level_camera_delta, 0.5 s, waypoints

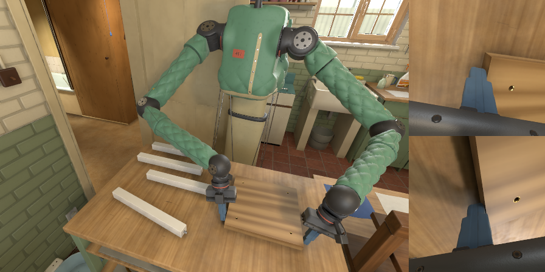R 94 678 494, 12 92 -38, 95 -21 -22, 0. L 384 677 404, -26 96 -6, -92 -23 32, 0. Camera 700, 2 53 85, 100 -3 0

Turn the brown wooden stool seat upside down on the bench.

R493501504499499498500 L508500498500501502501
